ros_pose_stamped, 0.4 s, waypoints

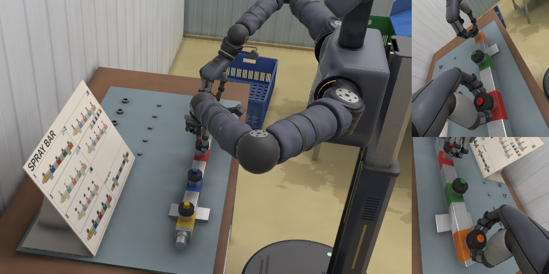R 442 -149 105, 0 0 -100, 65 76 0, 34, tips 12 20 124, 24 69 126, 6 68 125, -10 41 58, -21 40 53. L 430 133 106, 0 0 -100, -25 97 0, 34, tips 16 -21 124, 23 -70 125, 5 -71 125, -10 -41 57, -22 -41 51. Camera 244 1467 1063, 11 -81 -57, -98 -17 5
right_pose: {position: {x: 0.4416, y: -0.1487, z: 0.1053}, orientation: {x: -0.347, y: -0.938, z: -0.001, w: 0.002}}
right_gripper: {position: 0.0340}
right_thumb: {thumb_x: 0.0125, thumb_y: 0.0196, thumb_z: 0.1244}
right_index: {index_x: 0.0240, index_y: 0.0686, index_z: 0.1257}
right_middle: {middle_x: 0.0058, middle_y: 0.0684, middle_z: 0.1251}
right_ring: {ring_x: -0.0096, ring_y: 0.0409, ring_z: 0.0578}
right_little: {little_x: -0.0212, little_y: 0.0399, little_z: 0.0527}
left_pose: {position: {x: 0.4299, y: 0.1335, z: 0.1056}, orientation: {x: 0.126, y: -0.992, z: -0.002, w: 0.001}}
left_gripper: {position: 0.0341}
left_thumb: {thumb_x: 0.0163, thumb_y: -0.0210, thumb_z: 0.1245}
left_index: {index_x: 0.0235, index_y: -0.0697, index_z: 0.1251}
left_middle: {middle_x: 0.0054, middle_y: -0.0705, middle_z: 0.1252}
left_ring: {ring_x: -0.0100, ring_y: -0.0414, ring_z: 0.0566}
left_little: {little_x: -0.0217, little_y: -0.0413, little_z: 0.0515}

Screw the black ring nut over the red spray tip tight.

right_pose: {position: {x: 0.4414, y: -0.1499, z: 0.1051}, orientation: {x: -0.626, y: -0.780, z: 0.000, w: 0.001}}
right_gripper: {position: 0.0189}
right_thumb: {thumb_x: 0.0193, thumb_y: 0.0422, thumb_z: 0.1189}
right_index: {index_x: 0.0224, index_y: 0.0567, index_z: 0.1226}
right_middle: {middle_x: 0.0063, middle_y: 0.0585, middle_z: 0.1220}
right_ring: {ring_x: -0.0101, ring_y: 0.0421, ring_z: 0.0559}
right_little: {little_x: -0.0214, little_y: 0.0416, little_z: 0.0510}
left_pose: {position: {x: 0.4287, y: 0.1340, z: 0.1054}, orientation: {x: -0.193, y: -0.981, z: -0.001, w: 0.001}}
left_gripper: {position: 0.0191}
left_thumb: {thumb_x: 0.0159, thumb_y: -0.0428, thumb_z: 0.1189}
left_index: {index_x: 0.0222, index_y: -0.0593, index_z: 0.1223}
left_middle: {middle_x: 0.0054, middle_y: -0.0607, middle_z: 0.1222}
left_ring: {ring_x: -0.0101, ring_y: -0.0425, ring_z: 0.0560}
left_little: {little_x: -0.0214, little_y: -0.0413, little_z: 0.0512}
